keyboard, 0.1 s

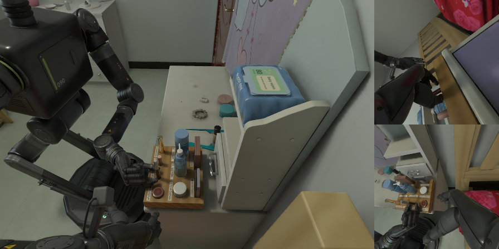R -127 475 188, -27 62 74, 87 49 -10, 96, tips 15 -12 123, 21 106 124, 4 106 125, -13 107 122, -28 104 102. L -105 575 344, 100 -3 -4, 4 5 100, 15, tips 15 -26 125, 15 -67 126, 6 -43 74, -10 -40 66, -21 -39 59. Base. Camera 639, 0 71 71, 100 0 0

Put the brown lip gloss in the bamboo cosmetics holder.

L> a8 r6 w1 e1
